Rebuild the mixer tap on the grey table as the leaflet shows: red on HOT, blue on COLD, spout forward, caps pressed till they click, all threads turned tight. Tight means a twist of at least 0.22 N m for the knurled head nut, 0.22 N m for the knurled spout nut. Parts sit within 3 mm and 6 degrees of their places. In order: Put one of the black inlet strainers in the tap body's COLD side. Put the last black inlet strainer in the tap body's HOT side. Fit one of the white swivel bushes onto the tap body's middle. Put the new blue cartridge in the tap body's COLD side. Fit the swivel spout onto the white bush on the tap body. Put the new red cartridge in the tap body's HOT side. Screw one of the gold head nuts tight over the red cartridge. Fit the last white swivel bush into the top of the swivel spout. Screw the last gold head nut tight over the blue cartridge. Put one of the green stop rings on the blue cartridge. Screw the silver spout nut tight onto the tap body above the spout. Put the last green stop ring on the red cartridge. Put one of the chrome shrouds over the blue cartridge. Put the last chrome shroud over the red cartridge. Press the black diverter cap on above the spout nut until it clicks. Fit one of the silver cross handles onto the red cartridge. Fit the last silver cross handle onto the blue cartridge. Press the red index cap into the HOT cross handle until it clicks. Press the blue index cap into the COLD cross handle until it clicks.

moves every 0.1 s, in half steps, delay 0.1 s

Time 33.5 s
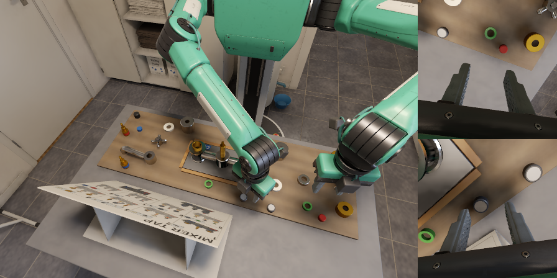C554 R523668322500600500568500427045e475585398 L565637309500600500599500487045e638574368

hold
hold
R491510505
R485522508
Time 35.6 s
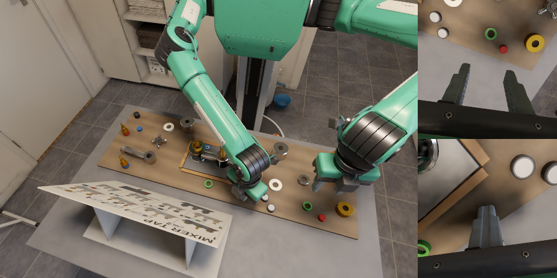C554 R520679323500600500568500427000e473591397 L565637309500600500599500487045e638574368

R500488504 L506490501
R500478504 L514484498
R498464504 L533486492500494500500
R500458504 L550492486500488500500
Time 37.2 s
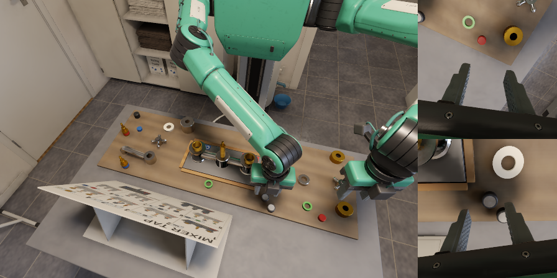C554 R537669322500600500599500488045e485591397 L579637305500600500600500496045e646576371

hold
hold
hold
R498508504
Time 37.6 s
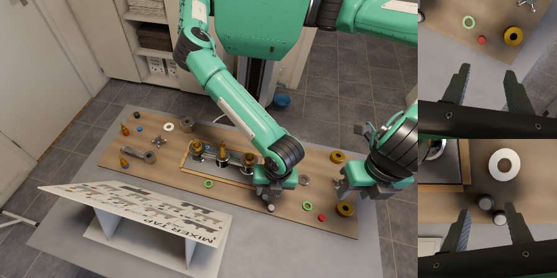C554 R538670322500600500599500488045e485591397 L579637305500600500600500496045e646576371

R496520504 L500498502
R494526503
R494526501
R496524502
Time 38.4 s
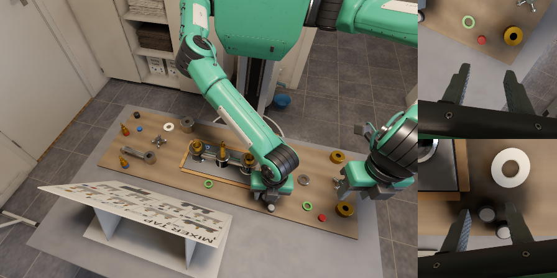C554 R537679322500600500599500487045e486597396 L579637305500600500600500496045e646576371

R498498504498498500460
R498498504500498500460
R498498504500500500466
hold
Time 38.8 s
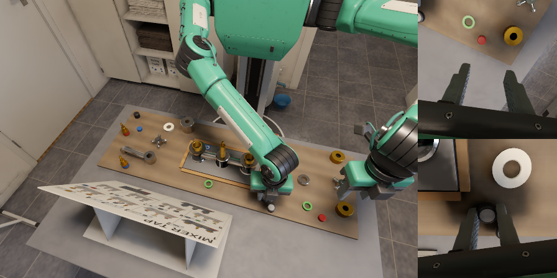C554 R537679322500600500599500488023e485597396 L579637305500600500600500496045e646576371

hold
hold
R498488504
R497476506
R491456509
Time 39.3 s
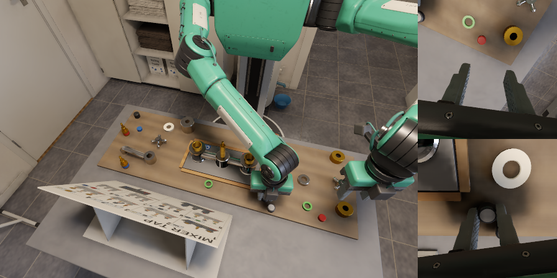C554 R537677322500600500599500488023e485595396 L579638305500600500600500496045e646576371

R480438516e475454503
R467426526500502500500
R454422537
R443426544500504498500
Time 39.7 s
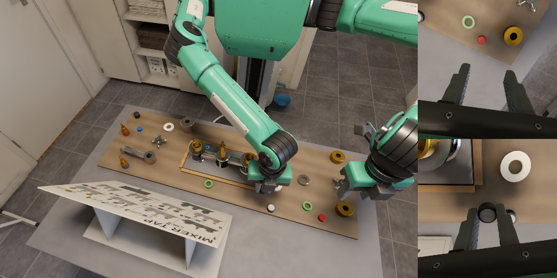C554 R532664326500600499599500487023e473581398 L579637305500600500600500496045e646576371

R436434549
R434444551502504500500
R429450554502504500500e428452532
R427456556502504500500
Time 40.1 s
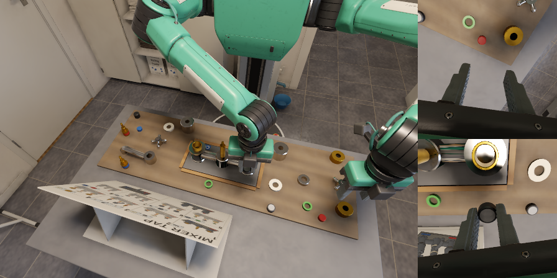C554 R518651337500600499599500484023e455568406 L579637305500600500600500496045e646576371

R423462560502504500500
R421474561502504500500
R419482559500504500500e426478550
R421496559500504500500e432484549
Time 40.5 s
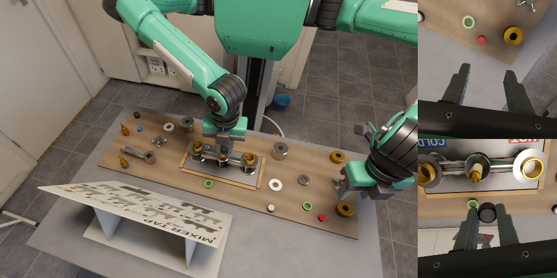C554 R498643351500600499598500481023e437560417 L579638305500600500600500496045e646576371

R425508558502504500500e435496545
R438524547e448508532
R454536535
R471540521
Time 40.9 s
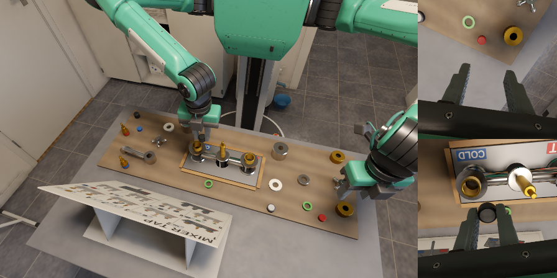C554 R486647360500600500598500479023e425561425 L579637305500600500600500496045e646576371

R485538512
R493528507
R498516504
hold
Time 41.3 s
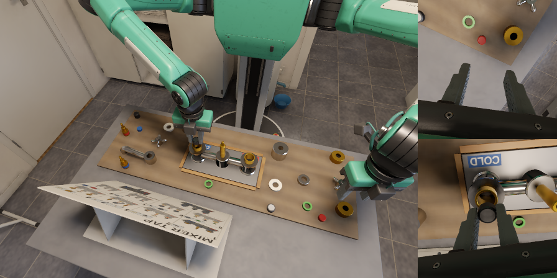C554 R483654362500600500598500479023e423564425 L579638305500600500600500496045e646576371

hold
R500498502
hold
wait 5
R501504508 L489504505
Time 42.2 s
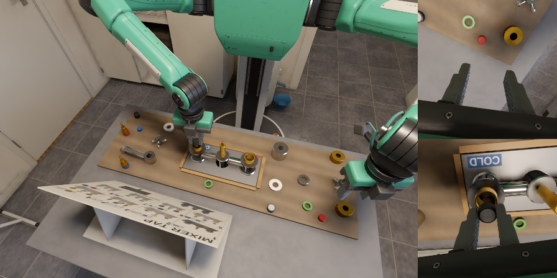C554 R483655362500600500598500479023e423564425 L579637305500600500600500496045e646576371

R501508512 L479512508
R499510510 L463526510
R497510506 L446538512500498500500
R498510502 L430550516500494500500e448514476
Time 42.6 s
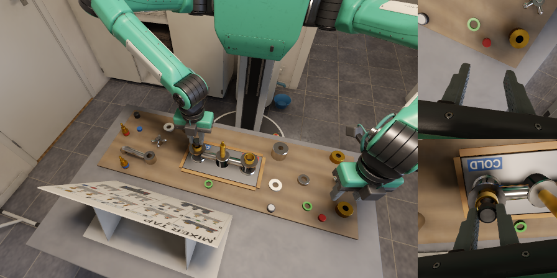C554 R483657364500600500598500479023e423565425 L571643306500600500600500497045e641578368

R500510502 L422556517500494500500e437516473
R500510502 L420558517500494500500
R500508502 L422558517498492500500
R500504502 L432552516498492500500
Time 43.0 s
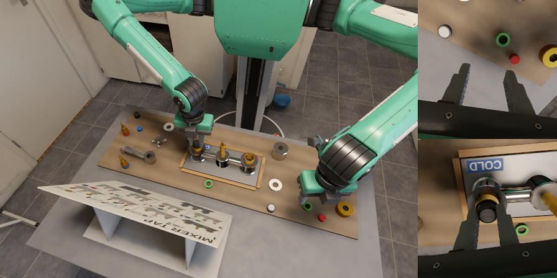C554 R483660363500600500598500479023e423566424 L556655309500600500600500501045e628582363

R500502504 L442546514
L454536511500498502500
L465528510
L477520507
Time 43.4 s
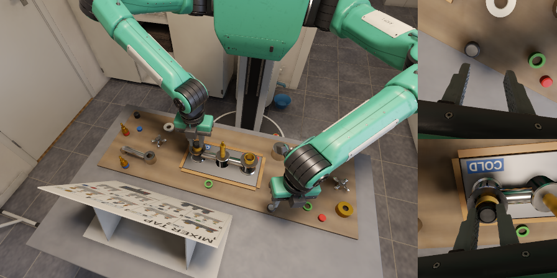C554 R483660364500600500598500479023e423567424 L544665311500600500600500505045e620587360

L489512505
hold
L500500502
L500498502
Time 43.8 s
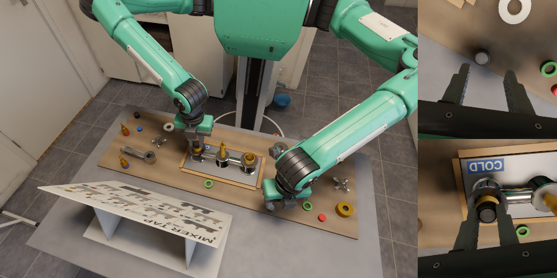C554 R483660364500600500598500479023e423567424 L541668312500600500600501504045e618588360

hold
R500498502500500500514
hold
hold
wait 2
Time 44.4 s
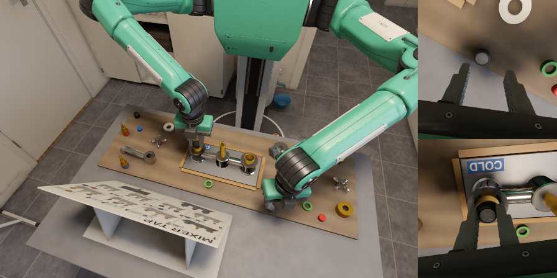C554 R483660364500600500598500479037e423567424 L541668312499600500600501504045e618588360

hold
L500500504
R496492502 L495510506
R486484500e497492506 L489522507
R464482498500504500500 L487530507500498498500
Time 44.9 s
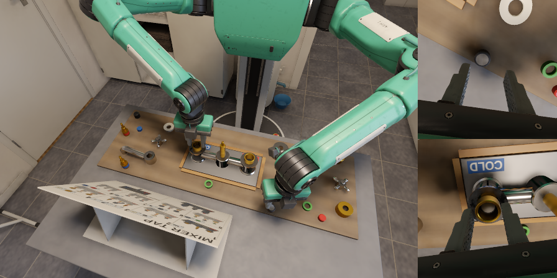C554 R482659364500600500598500479037e422565425 L540670312499600500600501504045e617589360

R440482495500512500500 L489532507
R418484495500536500500 L493526505
R406488493500562500500e468498533 L498520504
R404492491500578500500e468506531 L502512502
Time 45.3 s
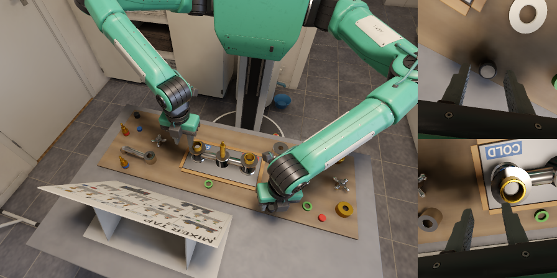C554 R468656362500600500592500460037e415564432 L538676313500600500600500505045e615593359

R402494491500586500500e462522532 L502506502500500500460
R402496491500588500500e467524528 L502502502500500500460
R400498491500588502500e469530525 L500500502500500500462
R404500491500586502500e473530521
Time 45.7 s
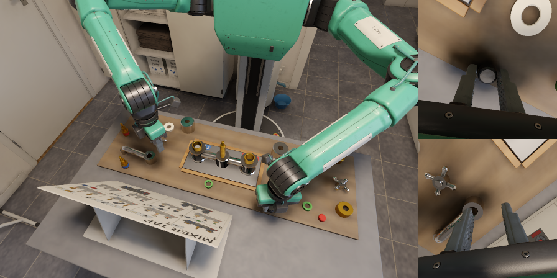C554 R446655359501600500548500412037e407569439 L539678313500600500600500505023e615593359

R408502494500580502500e482520514
R418502493500564502500e487518511 L502498502
R434504495498544502500e485530508
R446504496498524500500
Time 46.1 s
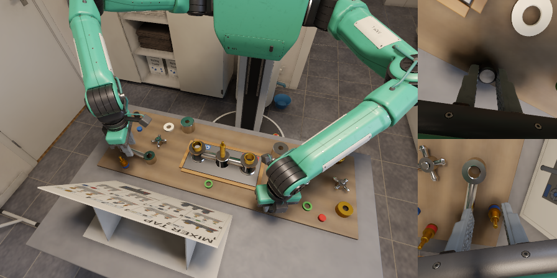C554 R426656357500600501495501400037e403574444 L538678313500600500600500505023e615593359

R458504497500508500500
R474502499
R488502501
hold
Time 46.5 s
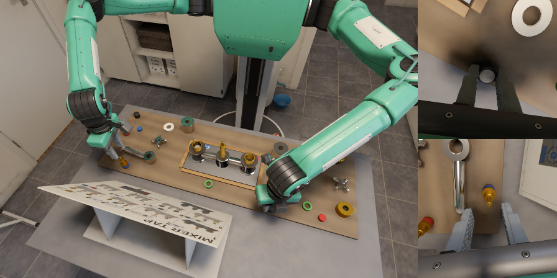C554 R418657356500600500488500401037e401576444 L538678313500600500600500505023e615593359

hold
R502498502
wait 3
L504498502
R504498500
L504498500
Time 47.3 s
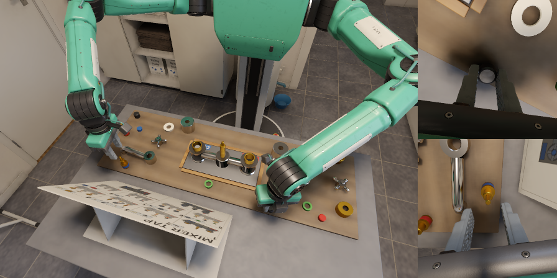C554 R418658356500600500488500401037e402576444 L539678313500600500600500505023e615593359

hold
hold
hold
L500488504e496492502
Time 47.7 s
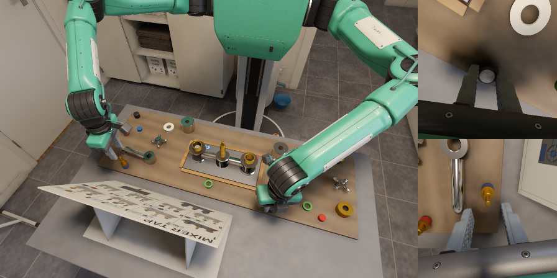C554 R418658355500600500488500401037e402576444 L539678313500600500600500505023e615593359

L499476508e498484502
L494458521500492500500
L488448535500478500500
L485446547500450500500
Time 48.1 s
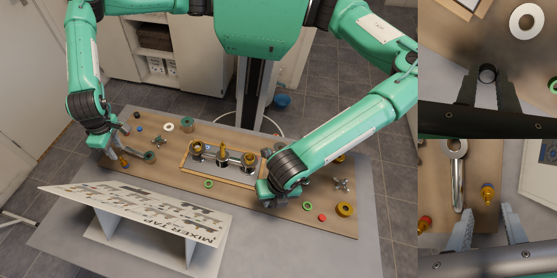C554 R418658355500600500488500401037e402576444 L537670317500600500599500513023e616587360

L482448552500424500500
L480450556500410500500e493460505
L477452560500402500500e489454507
L477456562500402500500e489454509
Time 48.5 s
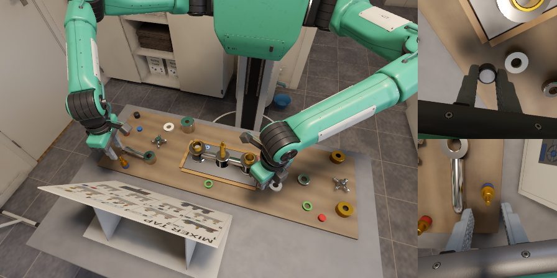C554 R418658356500600500488500401037e402576444 L532659329500600499570500571023e617577361

L477458564500406500500
L477466562500416498500
L480474556500430498500
L484488549500456500500
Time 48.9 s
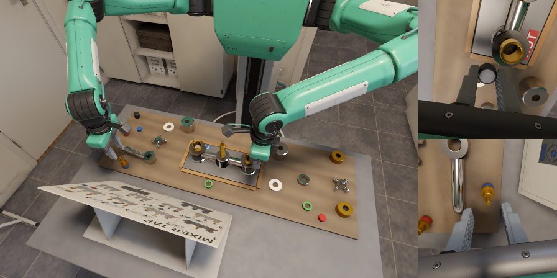C554 R418658356500600500488500401037e402576444 L527652342501600499514501599023e614569363

L488500539500478500500
L493510523
L497512510
L502506504502500502500
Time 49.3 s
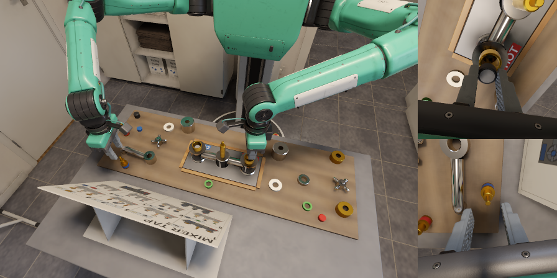C554 R418658356500600500488500401037e402576444 L525654348501600499504500600023e612568363

hold
hold
hold
L500510504498500500500
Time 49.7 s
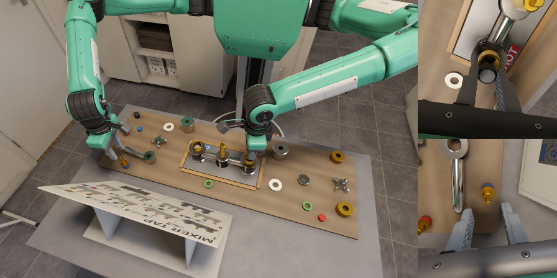C554 R418658356500600500488500401037e402576444 L525654348500600500504500600023e612568363

L499520506
L499518506
L500512502
L502508502
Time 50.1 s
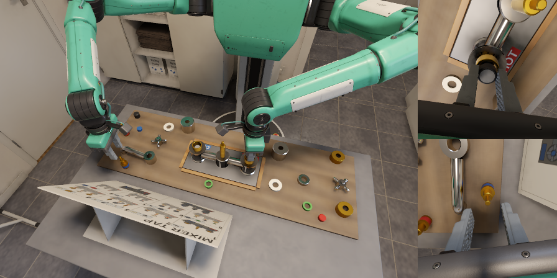C554 R418658355500600500488500401037e402576444 L524658349501600500504500600023e611570363

L502506502
L502504500
L502504500
hold
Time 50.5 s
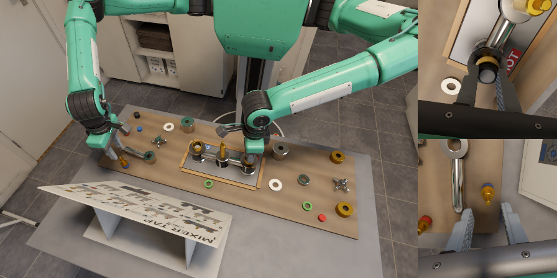C554 R418658356500600500488500401037e402576444 L524659349500600499504501600023e611571362

hold
L502498502
hold
L502498502500500500514
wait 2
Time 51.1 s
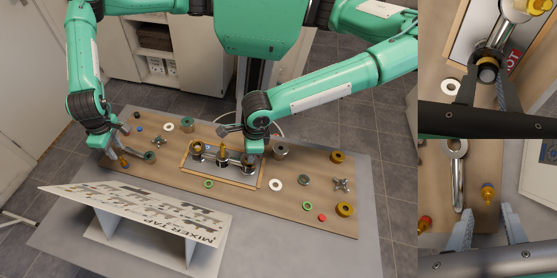C554 R418658356500600500488500401037e402576444 L524659349501600500504500600037e611571362

hold
hold
L506490499
L513480493
L533476480e526490505
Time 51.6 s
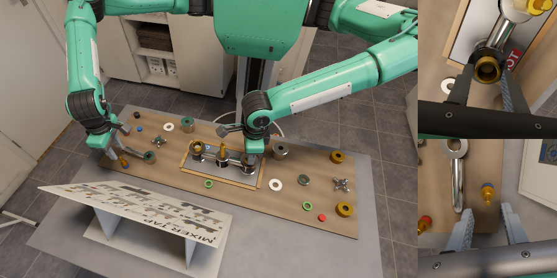C554 R418658355500600500488500401037e402576444 L525658348501600500504500600037e612570363

L552480464500498502525e542494507
L568498451500494502500
L574522448500490500500
L563542457500490498500
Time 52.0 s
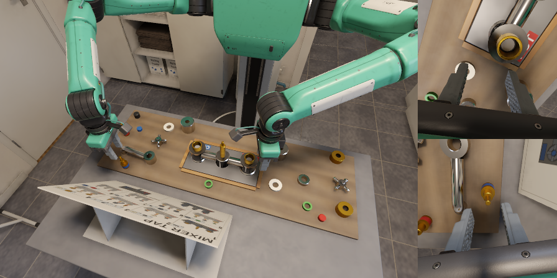C554 R418658356500600500488500401037e402576444 L537656339500600499501501600062e624571364

L544552469500492500500
L526550483
L515544494498498500500
L506530499
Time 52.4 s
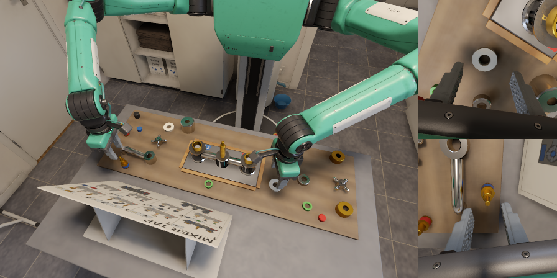C554 R418658355500600500488500401037e402576444 L545668333500600500496500600062e627578363

L502518500
L502506500500500500500
hold
hold
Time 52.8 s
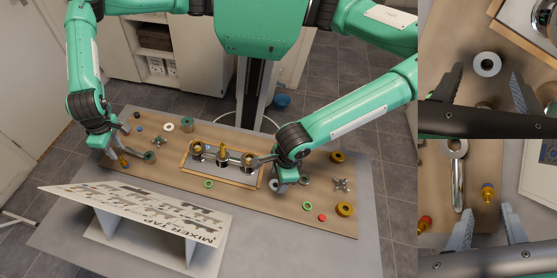C554 R418658355500600500488500401037e402576444 L546671332500600499495501600062e627579363

hold
L500508502e488502497
L500518502
R502498502 L500524502
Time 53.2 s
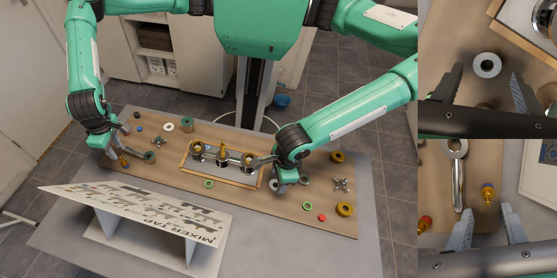C554 R418658356500600500488500401037e402576444 L546673333500600499495501600062e626579363

L502526502
L502522502
L502516502
L502510502
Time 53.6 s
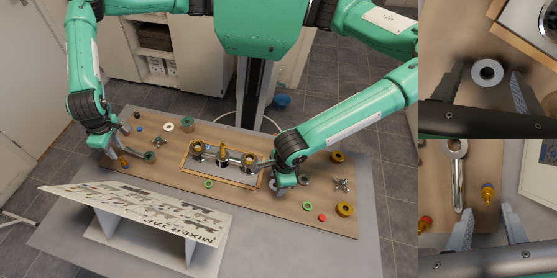C554 R418658356500600500488500401037e402576444 L546679333500600500496500600062e625582362

L502504502
hold
L500498502500500500460
L500498502500500500460
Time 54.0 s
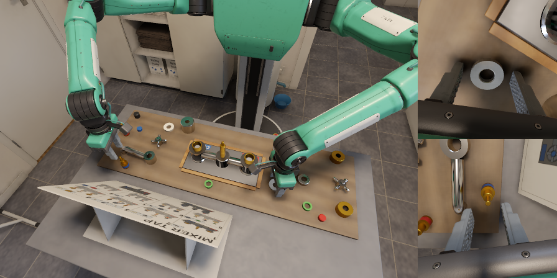C554 R418658356500600500488500401037e402576444 L545679333500600500496500600051e624582362

L502498500500500500460
L502498500500500500490
L502498502500500500490
L502498502500500500490
hold
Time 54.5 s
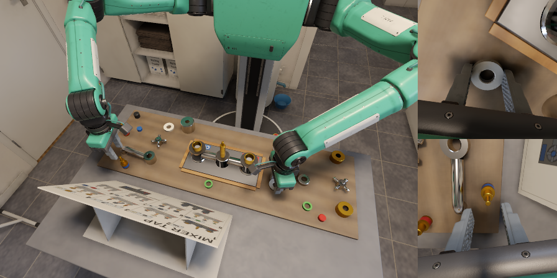C554 R418658356500600500488500401037e402576444 L546679333500600500496500600039e624583362

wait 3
L500488502
L500476504
L493456505
L485440510
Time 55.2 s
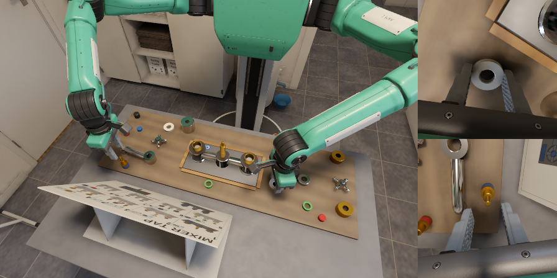C554 R418658356500600500488500401037e402576444 L545676333500600500495500600039e625580362

L472426519e481464504
L457420525e471458505
L444422530e463460504
L438430535
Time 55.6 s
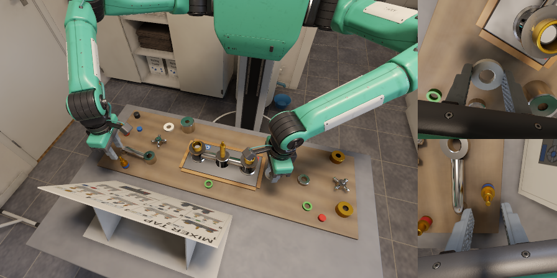C554 R418658356500600500488500401037e402576444 L537660337500600500495500600039e620571364

L431438539
L429446540
L427452542
L427462542
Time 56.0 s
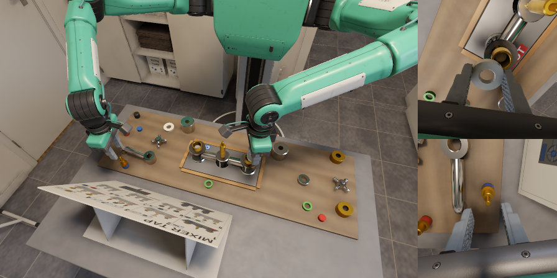C554 R418658356500600500488500401037e402576444 L522647345500600500495500600039e608565364

L433472539e437486505
L442480534e443490506
L455490527e453498503
L466500520
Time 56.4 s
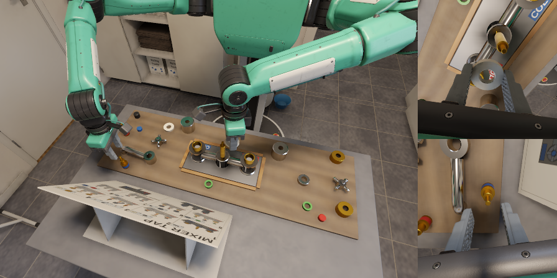C554 R418658356500600500488500401037e402576444 L507642353501600500495500600039e596562366

L481506512
L493508507
L500506504
hold
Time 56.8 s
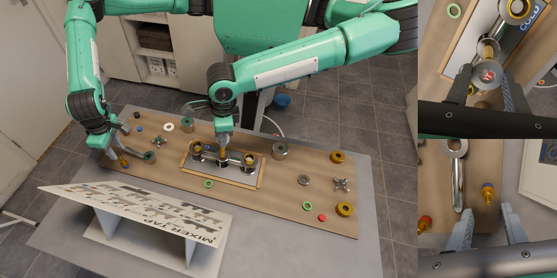C554 R418658356500600500488500401037e402576444 L503643355500600500495500600039e593563365

hold
hold
L504512502
L506524505500500502500
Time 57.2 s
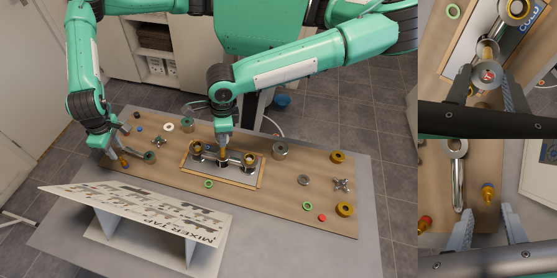C554 R418658356500600500488500401037e402576444 L503644355500600500495500600039e592563365

L504526504
R504500502 L504522502
R504516502 L502520500
R502534500 L502516500
